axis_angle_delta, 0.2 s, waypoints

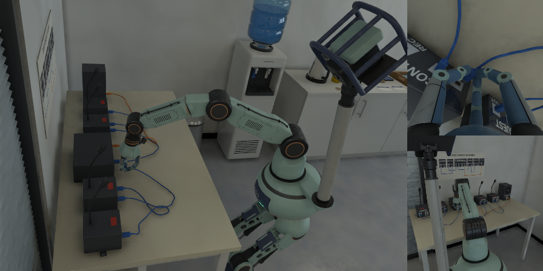R 636 -206 798, 11 -10 -99, -15 98 -11, 9, tips 0 -18 147, 7 6 144, -6 8 144. Base. Camera 833 1036 1821, -34 -77 -54, -94 31 14

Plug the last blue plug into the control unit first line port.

position: 0.2 0.0 -0.1; rotation: -0.60 -0.64 0.48 0.5; gripper: 0.0; thumb: 0.0 1.3 -0.6; index: -0.8 -0.7 -0.6; middle: 0.7 -0.9 -0.6
base: 0.0 0.0 0.0
